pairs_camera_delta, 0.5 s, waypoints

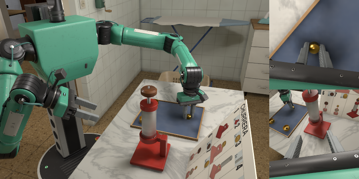R -132 72 729, 85 35 41, 23 44 -87, 59. L 251 122 1060, 3 88 47, -98 13 -18, 24. Base. Camera 633, -3 -88 -47

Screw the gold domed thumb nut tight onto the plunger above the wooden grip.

R: position x=+6 y=-2 z=+0 rotation rx=+0.0 ry=+0.9 rz=-0.7 | L: position x=-11 y=-38 z=-32 rotation rx=-0.3 ry=-4.5 rz=-2.7 grip=-23 | base forward=+0 left=+0 turn_left=+0.0
